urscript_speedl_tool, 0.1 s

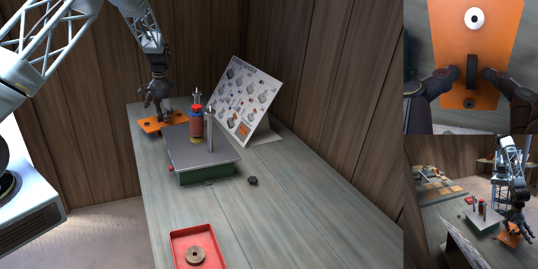R -177 583 1135, 0 100 0, -54 0 84, 34, tips 0 -30 176, 30 121 160, 0 27 178, -30 123 158. Camera 663, 0 52 86, 100 1 0

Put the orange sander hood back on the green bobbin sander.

speedl(in_tool([0.000, 0.000, 0.000, 0.00, 0.00, 0.00]), a=5)
rq_move(225)
set_thumb([0.000, 0.033, 0.000])
set_index([0.000, 0.000, 0.000])
set_middle([0.000, -0.031, 0.000])
set_ring([0.000, 0.000, 0.000])
